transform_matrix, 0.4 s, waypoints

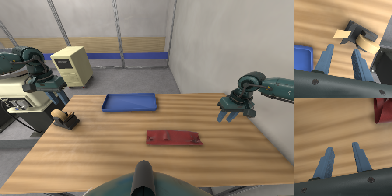R 430 -382 117, -1 0 -100, 3 100 0, 36. L 497 394 190, 0 0 -100, 7 100 0, 36. Base. Camera 114 -2 527, 76 -2 -65, -3 -100 0
right matrix: -1.000 0.026 -0.009 0.430 0.026 1.000 -0.002 -0.382 0.009 -0.003 -1.000 0.117; gripper: 0.036
left matrix: -0.998 0.067 0.002 0.497 0.067 0.998 -0.003 0.394 -0.002 -0.003 -1.000 0.190; gripper: 0.036
base: 0.000 0.000 0.000

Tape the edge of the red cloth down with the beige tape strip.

right matrix: -1.000 0.025 -0.009 0.430 0.025 1.000 -0.003 -0.382 0.009 -0.003 -1.000 0.117
left matrix: -0.992 0.124 0.004 0.486 0.124 0.992 -0.002 0.382 -0.005 -0.002 -1.000 0.125
